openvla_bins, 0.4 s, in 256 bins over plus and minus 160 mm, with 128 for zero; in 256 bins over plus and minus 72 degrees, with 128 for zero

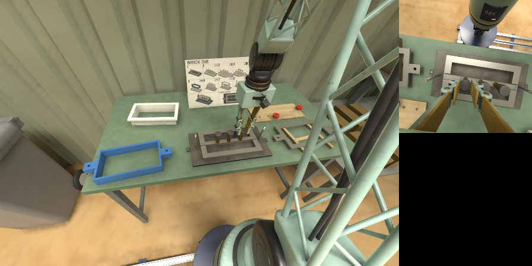R 215 -19 731, 0 68 74, -99 13 -11, 32. Base. Head -11 48. Camera 648, 0 -67 -74

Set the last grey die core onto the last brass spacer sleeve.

128 128 128 128 112 111 70 128 128 128 128 128
